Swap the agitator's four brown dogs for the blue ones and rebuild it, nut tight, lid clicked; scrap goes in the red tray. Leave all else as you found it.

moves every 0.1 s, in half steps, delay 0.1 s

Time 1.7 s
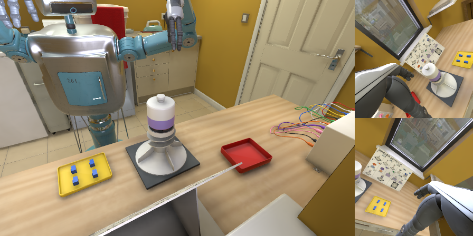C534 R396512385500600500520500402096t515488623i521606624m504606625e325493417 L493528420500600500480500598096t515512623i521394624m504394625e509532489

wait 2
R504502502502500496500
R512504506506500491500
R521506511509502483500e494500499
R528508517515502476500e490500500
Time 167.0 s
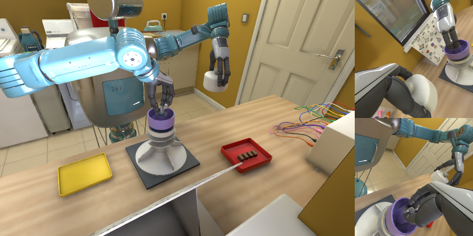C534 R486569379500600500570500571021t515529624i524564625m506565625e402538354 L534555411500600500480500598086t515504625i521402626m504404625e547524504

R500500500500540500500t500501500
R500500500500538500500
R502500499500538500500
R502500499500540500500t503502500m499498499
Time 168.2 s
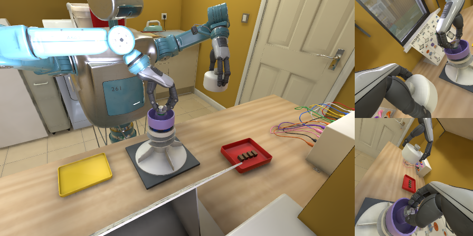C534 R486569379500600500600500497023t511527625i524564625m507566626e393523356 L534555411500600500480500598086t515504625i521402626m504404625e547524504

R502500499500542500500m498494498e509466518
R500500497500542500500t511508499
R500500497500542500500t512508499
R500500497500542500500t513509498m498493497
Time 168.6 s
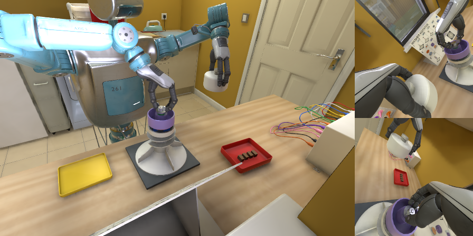C534 R487569379500600500594500465023t511527625i524564625m507566626e396516360 L534555411500600500480500598086t515504625i521402626m504404625e547524504

R502500499500542500500 Lm499506501
R502500499500544500500t514510498m498492497
R500500497500544500500t515510498e527474525
R500500497500542500500t516511498m498491497
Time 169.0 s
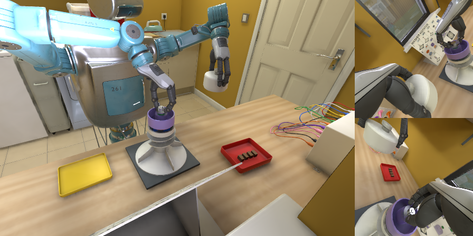C534 R487569379500600500582500443023t511527624i524564625m507566626e399513363 L534555411500600500480500598086t515504625i521402626m503404626e547524504

R500500497500540500500t517511497
R500500497500528500500t518512497
Rt518513497m498490496
Rt519513497
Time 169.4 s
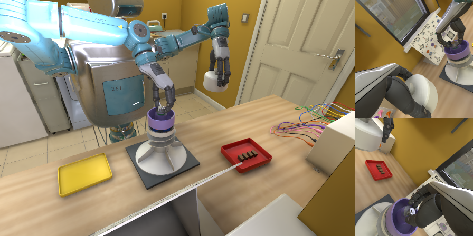C534 R487569379500600500569500427024t511527624i524564625m507566626e403510367 L534555411500600500480500598086t515504625i521402626m503404626e547524504

Rt520514496m498489496
R500500500500508500500
R500500500500520500500t521515496
R502500499500534500500t522515495m497488495
R502500499500542500500t522516495e533482530
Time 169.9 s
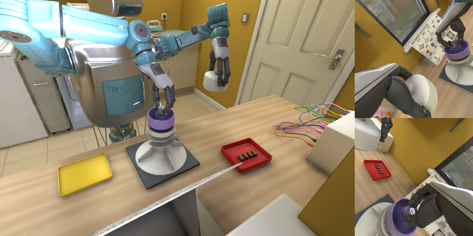C534 R487569378500600500565500424023t511527624i524564625m507566626e404509368 L534555411500600500480500598086t515504625i521402626m503404626e547524504

R502500499500544500500t523517495
R500500497500544500500t524517495m498487495
R500500497500544500500t525518494
R502500499500544500500
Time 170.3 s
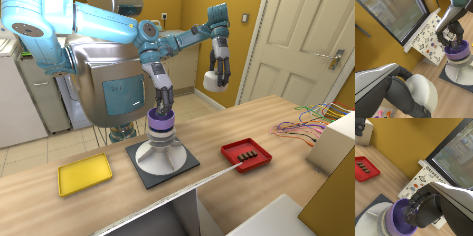C534 R487569378500600500542500409024t511527624i524564625m506566626e410507373 L534555411500600500480500598086t515504625i521402626m503404626e547524504

R500500500500544500500t526519493m498486494
R500500500500546500500t527519493
R502500499500546500500t528520493m497485494
R502500499500546500500t529520493e533498530
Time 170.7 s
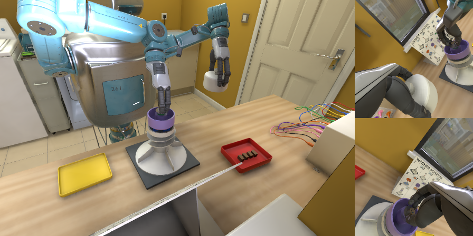C534 R487569378500600500516500401024t510527624i524564625m508567626e416506377 L534555411500600500480500598086t515504625i521402626m503404626e547524504

R502500499500544500500t530521492m497484493
R499500498498532501500 Lt499488502i500507502m501506500
Rt533521492m496482492
Rt533522492m495481492
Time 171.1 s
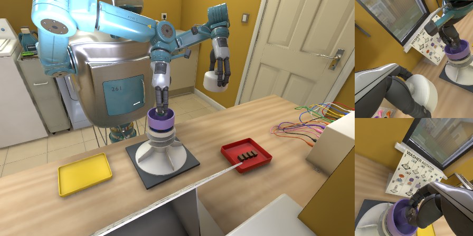C534 R488569378501600500494500400023t505528623i524564625m509568626e421506381 L534555411500600500480500598086t515504625i521402626m503404626e547524504

R499500498
Rt533522492m495480491
Rt535523492m496479491
R497500500502506503500t535517493i500506500m495485492
R497500500502490503500t535511494i500512500m494491493
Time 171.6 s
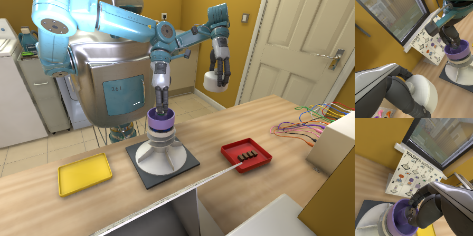C534 R488569378501600499495499400023t505529623i524564625m509568626e420506381 L534555411500600500480500598087t514504625i521402626m504404626e547524504

R497500500502480503500t534508494m494493493
R497498500500478503500t533507495m494494494
R498496501500482503500t531506496m494496495
R500492500500486500500t529504497m494497496 Lt501488501i499508501
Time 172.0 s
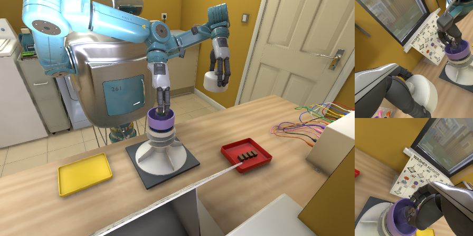C534 R488570378500600500514500401030t510527622i524575625m506568623e417506377 L534555411500600500480500598087t514504625i521402626m504404626e547524504

R500488500500492500500t528502497m495498497
R501480502500498500500t527501498m496499499
R515474506499500498500t520501497m501504502
R516468505t517501498m505508504
